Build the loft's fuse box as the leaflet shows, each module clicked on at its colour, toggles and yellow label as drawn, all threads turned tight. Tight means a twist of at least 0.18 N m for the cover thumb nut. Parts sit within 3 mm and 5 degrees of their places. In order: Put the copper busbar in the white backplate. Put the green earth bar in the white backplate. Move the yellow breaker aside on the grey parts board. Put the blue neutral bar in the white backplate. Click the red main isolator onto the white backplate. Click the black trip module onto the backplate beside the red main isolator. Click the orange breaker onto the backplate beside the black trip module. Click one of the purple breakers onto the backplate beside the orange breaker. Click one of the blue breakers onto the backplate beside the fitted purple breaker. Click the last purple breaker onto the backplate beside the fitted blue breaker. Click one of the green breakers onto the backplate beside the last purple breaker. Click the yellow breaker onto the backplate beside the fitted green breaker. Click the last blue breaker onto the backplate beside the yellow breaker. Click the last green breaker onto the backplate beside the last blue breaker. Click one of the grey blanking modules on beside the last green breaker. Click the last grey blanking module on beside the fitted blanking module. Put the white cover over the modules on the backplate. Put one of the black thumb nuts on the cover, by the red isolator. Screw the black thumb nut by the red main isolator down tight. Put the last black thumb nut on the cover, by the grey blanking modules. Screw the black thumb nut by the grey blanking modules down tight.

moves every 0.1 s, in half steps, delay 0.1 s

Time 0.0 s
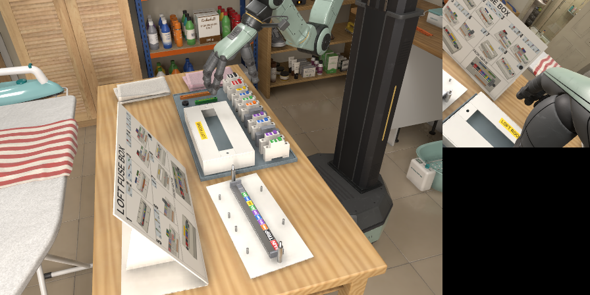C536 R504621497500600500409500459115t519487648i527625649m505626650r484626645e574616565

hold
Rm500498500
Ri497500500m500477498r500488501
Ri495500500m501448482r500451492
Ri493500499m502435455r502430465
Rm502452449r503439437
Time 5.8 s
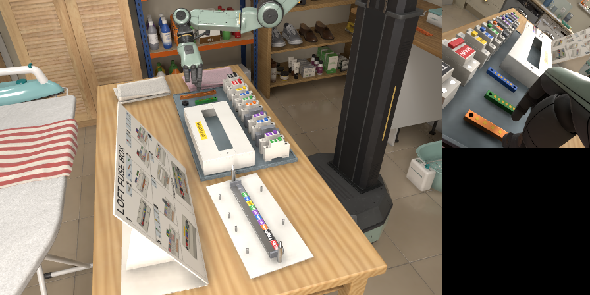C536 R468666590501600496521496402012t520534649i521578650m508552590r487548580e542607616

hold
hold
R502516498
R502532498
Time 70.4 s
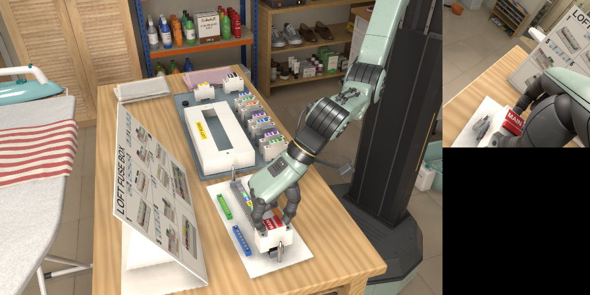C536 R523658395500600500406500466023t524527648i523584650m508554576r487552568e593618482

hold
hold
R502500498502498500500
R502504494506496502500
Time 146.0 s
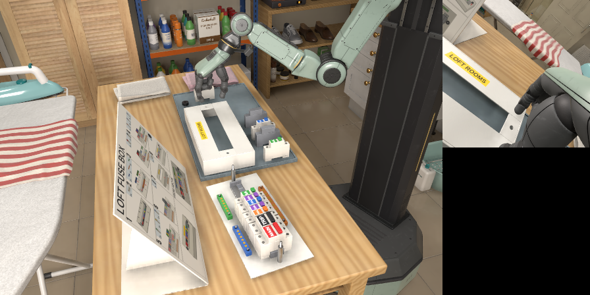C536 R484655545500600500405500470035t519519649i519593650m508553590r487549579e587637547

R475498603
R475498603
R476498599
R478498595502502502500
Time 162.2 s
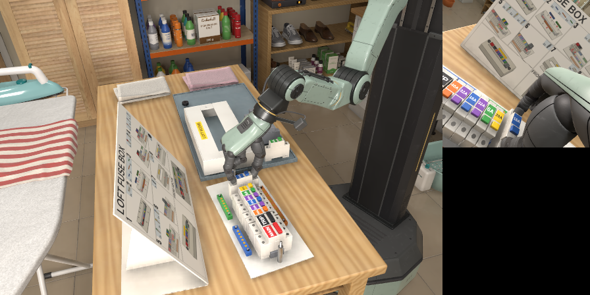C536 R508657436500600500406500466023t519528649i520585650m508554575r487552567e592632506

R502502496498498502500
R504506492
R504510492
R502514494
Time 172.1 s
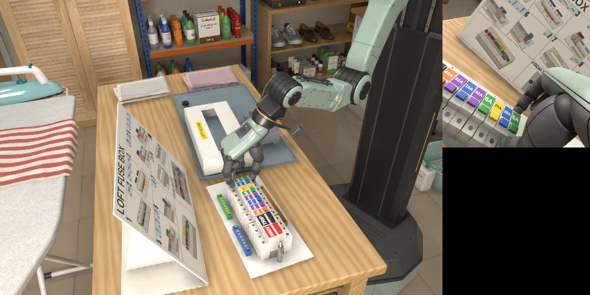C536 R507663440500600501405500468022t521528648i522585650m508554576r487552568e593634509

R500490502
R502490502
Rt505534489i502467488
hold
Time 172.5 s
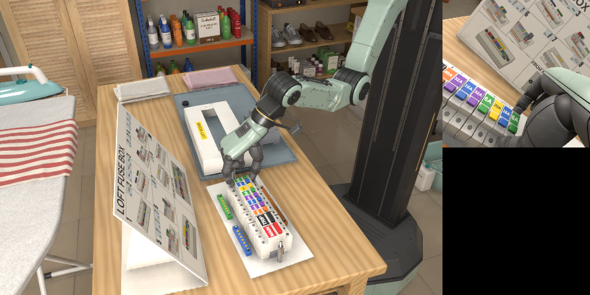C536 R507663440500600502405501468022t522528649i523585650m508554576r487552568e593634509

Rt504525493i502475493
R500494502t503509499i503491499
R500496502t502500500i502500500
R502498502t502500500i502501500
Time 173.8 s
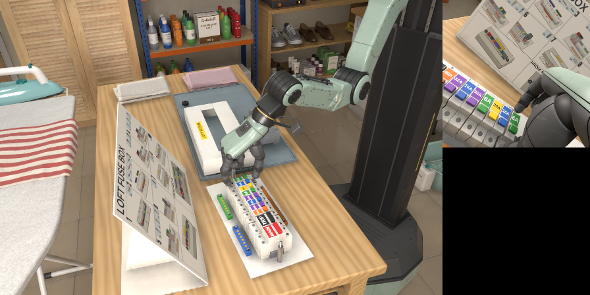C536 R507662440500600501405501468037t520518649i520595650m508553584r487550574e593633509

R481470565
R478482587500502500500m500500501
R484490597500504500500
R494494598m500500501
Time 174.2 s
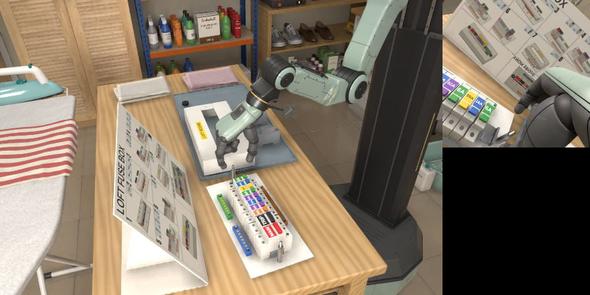C536 R503656453500600501405500470036t520519649i520594650m507553589r487548579e592635514

R506496598500502500500
R518498595500504500500
R534498591
R546498586502504498500
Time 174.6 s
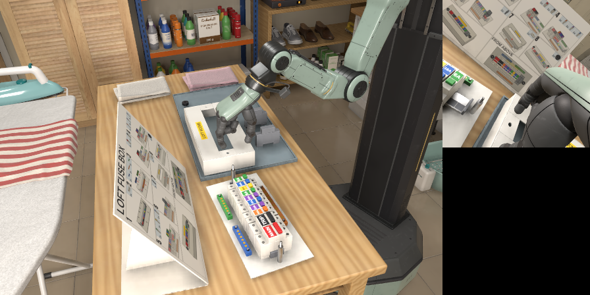C536 R504655475499600500404500472035t519519649i520594650m507553590r487548579e598640525

R558498577
R567498571
R573498563500504500500
R572498551
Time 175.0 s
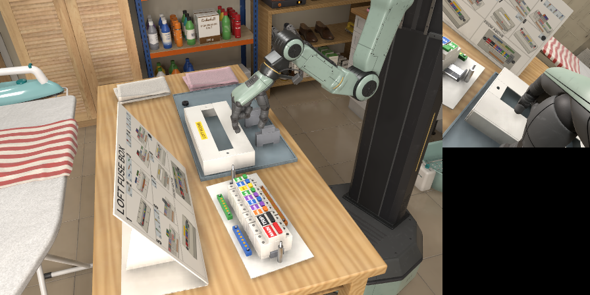C536 R517654492500600500404500473035t519519649i520594650m507553590r487548579e610644534

R558498537
R539500522
R518502509
hold
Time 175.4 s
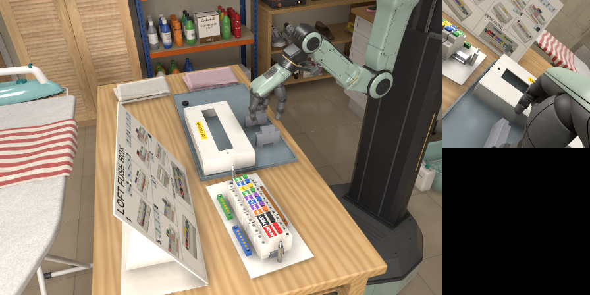C536 R529654501499600500403499475035t519519649i520594650m507553590r487548579e623646540

hold
hold
R500520500
R500538500
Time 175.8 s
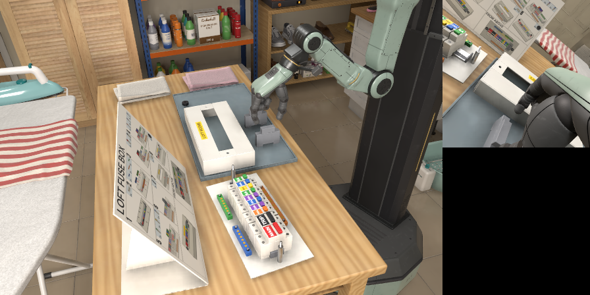C536 R530654501500600500403500475035t519519649i520594650m507553590r487548579e623646540

R500540500
R500532500500498500500
R500518500
R500506500500500500500
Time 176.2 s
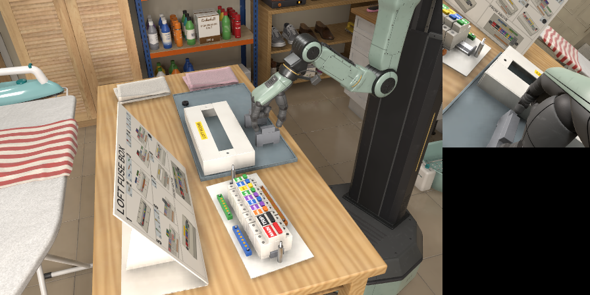C536 R530661501500600500403500475035t519519649i520594650m507553590r487548579e627646542

hold
Rt500502500i499498500
Rt500505500i499494500
Rt500508500i500491500
Rt500510500
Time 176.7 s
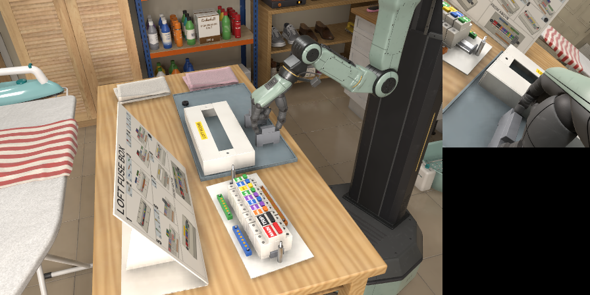C536 R530663501500600500403500474033t519520649i519592650m508553590r487548579e628646542

Rt500504500i501493500
Rt500499500i500497500
Rt501511497i502484496m500500498r500500499
Rt502526493i504472492m500500496r500500496
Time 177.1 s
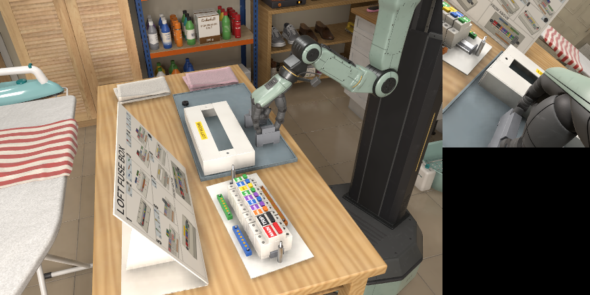C536 R530663501500600500403500474025t519525649i520586651m508553589r487548579e628646542

Rt504537488i506465487
Rm500500496r500500496
Rt504537488i505465487m500500496r500500497
Rr500500497
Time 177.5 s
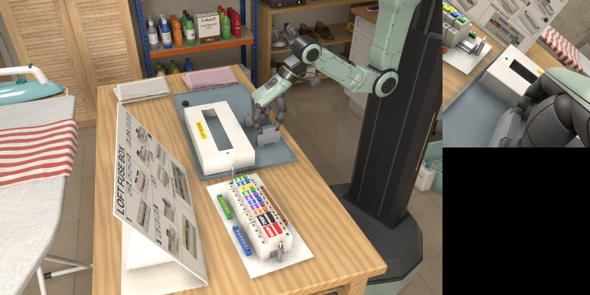C536 R530663501500600500403500474022t519527648i523584650m508553585r487548575e628646542

Rm501500496r500501497
R502496500t504534490i505466489m501500496r500501497
R504478490t504532490i505468489r500501497
R509460474t504531491i505469490m500500497r500501497
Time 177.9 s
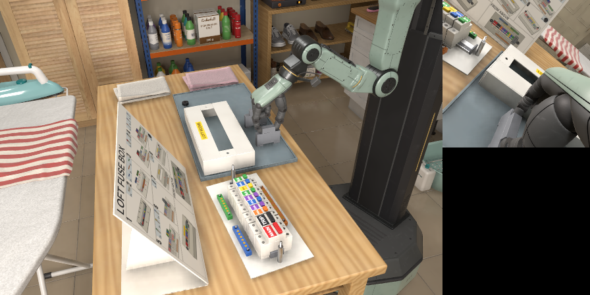C536 R530662501500600500403500474022t519527648i520583650m508553580r487549572e628646542

R514458445500498500500t504529492i505471491m500501497
R518466421t503527493i504473492r500501498
R514478407500496498500i504474492r500502498
R506488404500496498500t502526494i504475493
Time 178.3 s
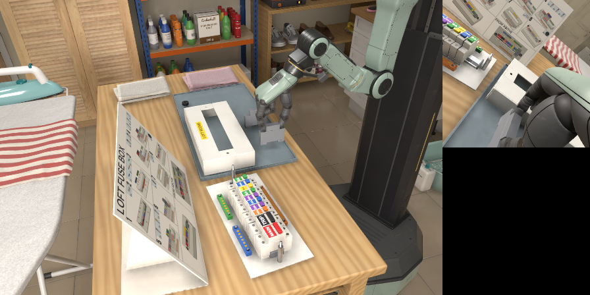C536 R533654490500600500403500474023t520527648i520584650m509554577r487550568e622646538

R492494404500496500500
R478498405498494500500t502527492i504473492
R462500412498494500500
R448500418498496500500
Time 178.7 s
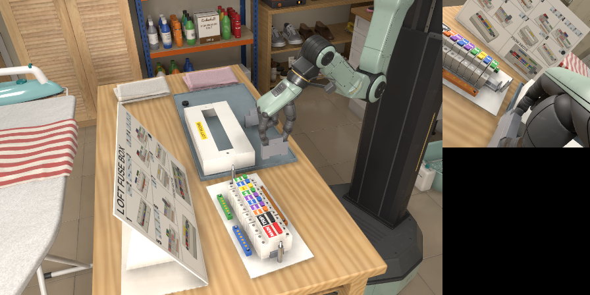C536 R531652469500600501404500471023t520527649i520584650m509554576r487552567e612644528

R435500427498496500500t503529492i505472491
R425500437498496500500t503531491i505469490
R420504448498496500500t503532491
R422510457498496502500
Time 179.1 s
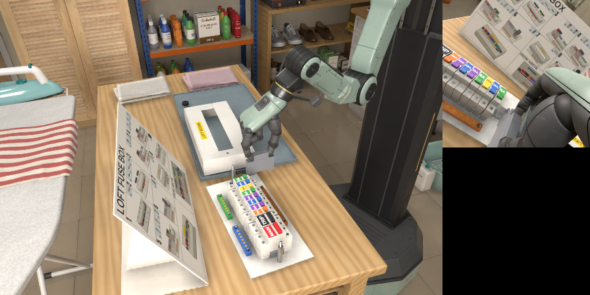C536 R518653453501600501405501468023t520527648i520584650m509554576r487552567e600638516

R443520471
R467526481t503531491i505470490
R486518493t503530492i505470491
hold
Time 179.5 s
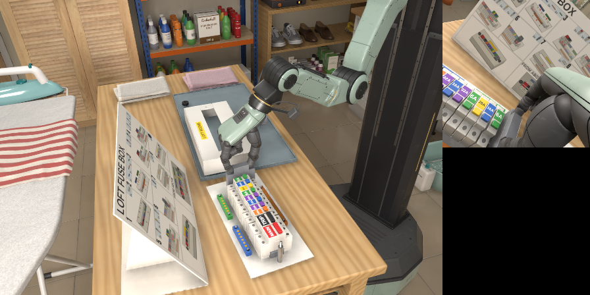C536 R505657445501600501406501466023t520527648i520584650m509554576r487552567e591633510

hold
Rt502528492i504472491
Ri504473492
Rt502527493i504474492
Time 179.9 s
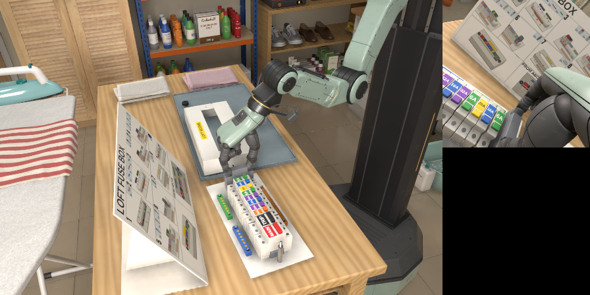C536 R505657445500600500406500466023t520527649i520584650m509554576r487552567e592634511

R500502498t502526493
R502506492
R502508490502500500500
R502512492
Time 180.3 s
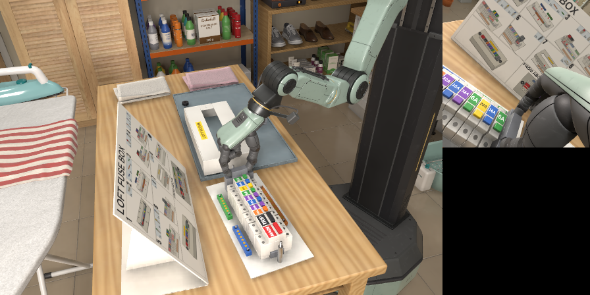C536 R505658444500600500406500466023t520527648i520584650m509554576r487552567e592634510

R502516496t502527493i504473492
R502518498
R500518500
R500518500
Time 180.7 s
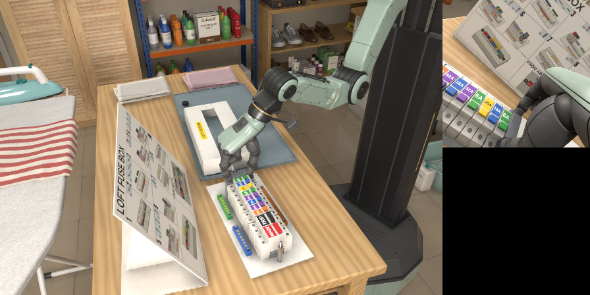C536 R505661443500600501406500466023t520527648i520584650m509554576r487552567e592634510

R502520502
R502524502
Rt503529492i505471491
R502522502
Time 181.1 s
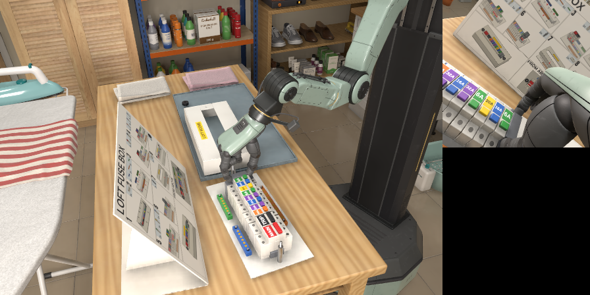C536 R505663443499600501406500466023t520527648i520584650m509554576r487552567e593634511

R500510502
R500496502
R500490500
hold
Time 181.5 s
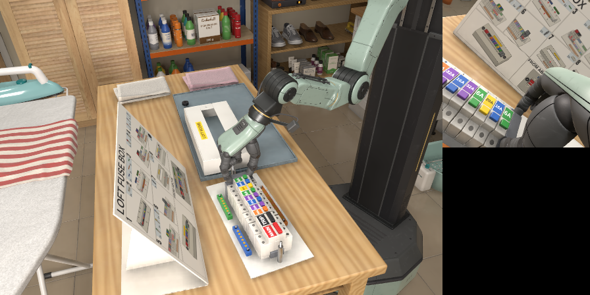C536 R505663443500600501406500466023t520527648i520584650m509554576r487552567e593634511

hold
hold
R502494500t501514497i502485497
R502498500t499500500i500499500
Rt500499500i500501500
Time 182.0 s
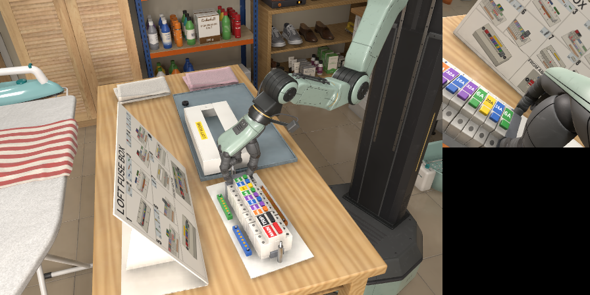C536 R505663443500600501406500466024t520526649i520584650m509554576r487552567e593634511

hold
Rt500499500i500500499
hold
Rt500495500i500504500m500500501r500500501
Rt500493500i500508500m500499506r500498505
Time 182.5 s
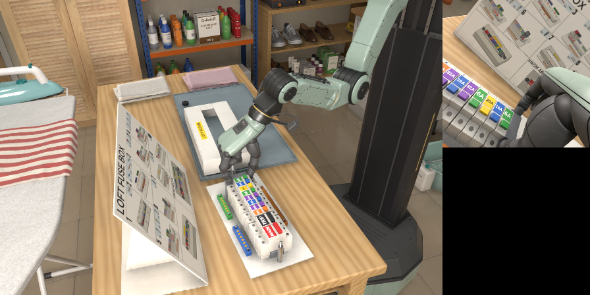C536 R505663443500600501406500466027t520524649i520587650m509554576r487552567e593634511

Rt500495500i500508500m500500507r500498506
Ri500504500m499500507r500499506
R500484508m499500507r500499507
R503462520i500499500m499499506r500499506
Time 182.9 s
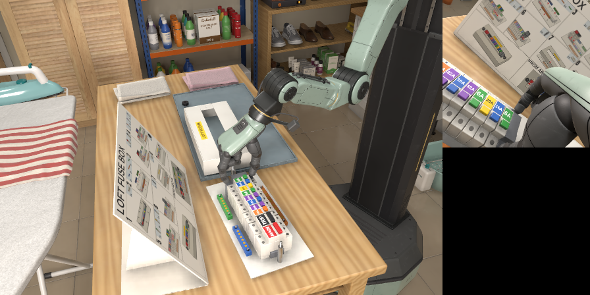C536 R505662444500600501406500466036t520519649i520594650m508553584r487550573e593634511

R508454546r500498505
R515460575500502500500m500500502
R518474597
R521490603500502498500
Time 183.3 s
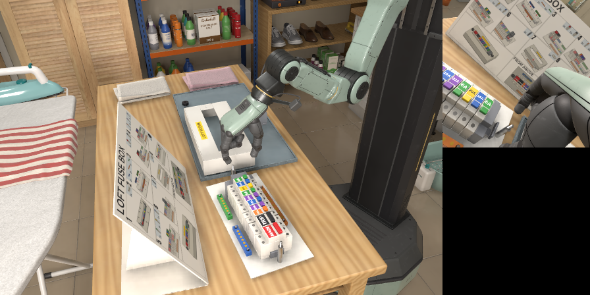C536 R507653456499600500406499467036t520519649i520594650m508552589r487548579e594636515

R521500605
R519502603502502498500
R519502605502504498500
R519500605
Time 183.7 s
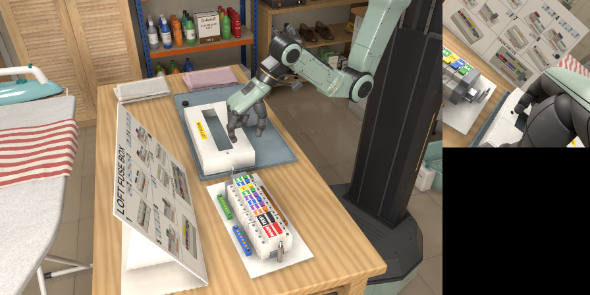C536 R511652476500600500405500468036t520519649i520594650m508553589r487548579e602641526

R521502605502502500500
R521502605502504500500
R521500603
R519500603500502498500
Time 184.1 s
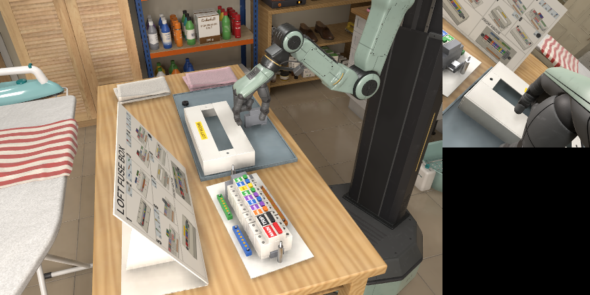C536 R517652501499600500405499470036t520519649i520594650m508553589r487548579e610644536

R519502603500504498500
R519502601
R516504585
R511510562502502500500
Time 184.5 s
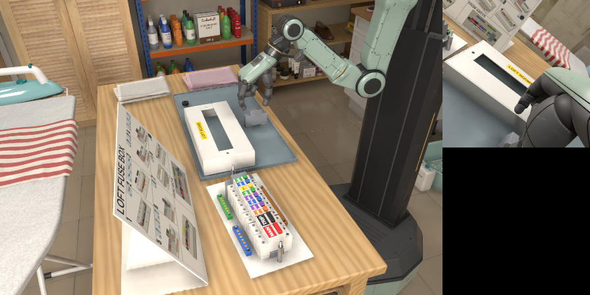C536 R521652523500600499404500472036t520519649i520594650m508553589r487548579e618645541

R506510536
R503506514
hold
hold
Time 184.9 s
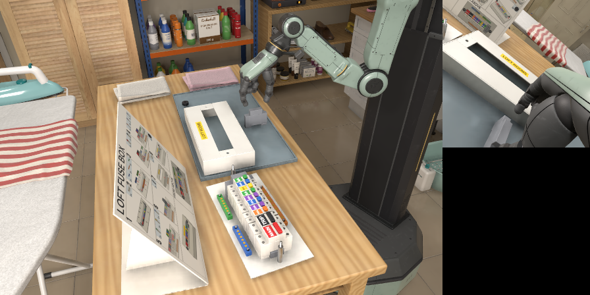C536 R522654530500600500404500472036t520519649i520594650m508553589r487548579e621646542

R500502500
R500518500502502500500
R500536502502504500500
R500540502500504500500
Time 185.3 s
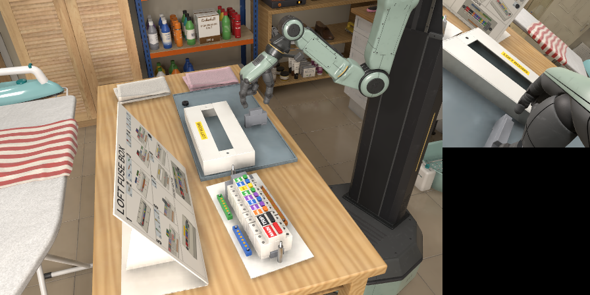C536 R522657530500600501404500473036t520519649i520594650m508553589r487548579e622646542

R500532500
R500516500
R500506500500500500500
hold
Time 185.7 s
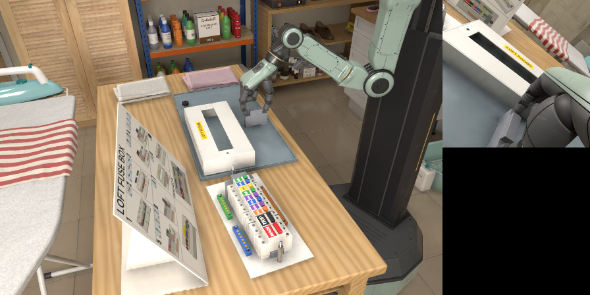C536 R522662530500600500403500475036t520519649i520594650m508553589r487548579e626646542

Rt500502500i500499500
Rt500505500i500495500
Rt500508500i500492500
Rt500511500i500489500
Rt500504499i500496499
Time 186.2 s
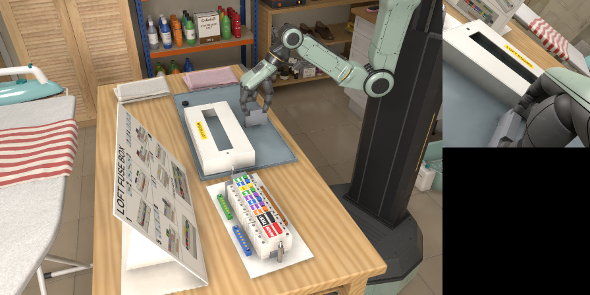C536 R522662530500600500403500475029t520523649i520590650m508553589r487548579e626646542

Rt501514497i502486497m500500498r500501498
Rt502527492i504473492m500500496r500500496
Rt503535489i505466489
Rm500500496r500500496
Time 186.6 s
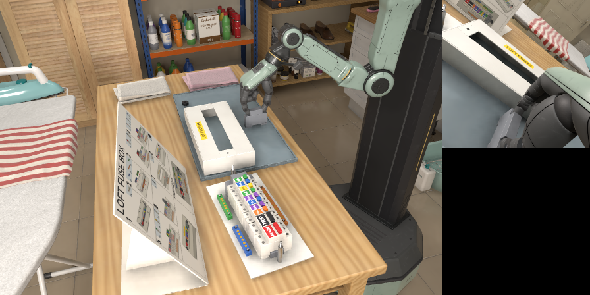C536 R522662530500600500403500475023t520527648i521585649m508553587r487549578e626646542

Rt503535489i505466489m500500496r500500497
Rr500500497
Rm500500496r500501497
Rm500500496r500501497
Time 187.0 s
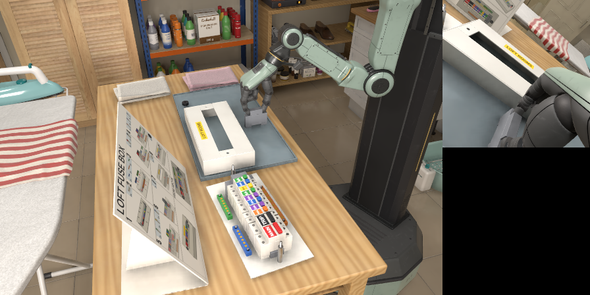C536 R522662530500600500403500475022t520528648i520585650m508553582r487548573e626646542

R502494500
R500472500m500500497r500501497
R500444498
R495420488m500501498r500501498
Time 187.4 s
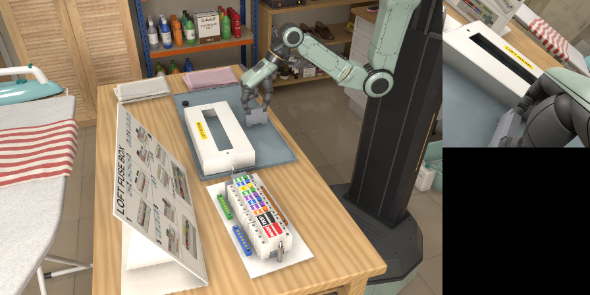C536 R522660530500600500403500475022t519528648i520585650m508553578r487550570e624646542

R493410472m500501498r500502498
R488424447500498498500
R480446421500496498500
R478466405
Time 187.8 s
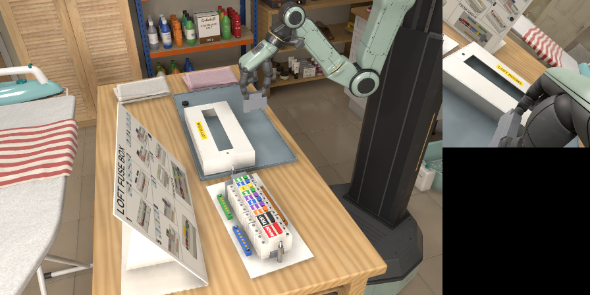C536 R521643524500600500403500474022t519528648i520585650m508554576r487552567e611644541

R477480399500496500500
R477490397
R475496399498496500500
R475498399498496500500
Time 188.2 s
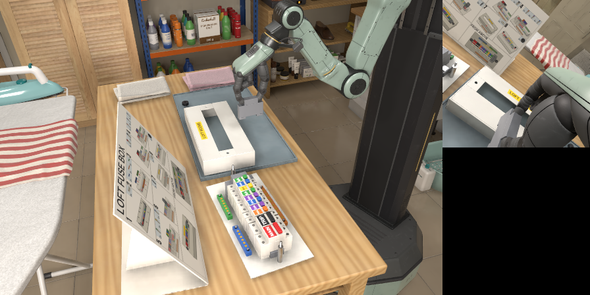C536 R516638502501600501404501472022t519528648i520585650m508554576r487552567e600642533

R475500397498496500500
R477500397498496502500
R477500399498496502500
R475500399
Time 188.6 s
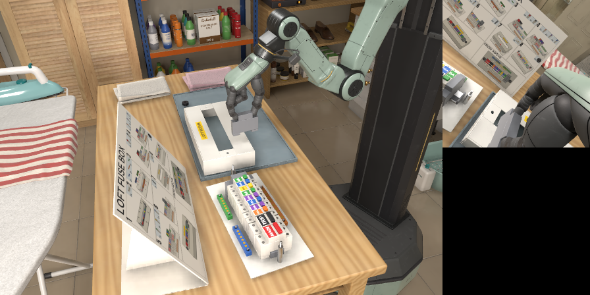C536 R510638480501600501405501469022t519528648i520585650m508554576r487552567e593638523

R475502399498496502500
R478514401498496502500
R480530409
R485560441498498500500
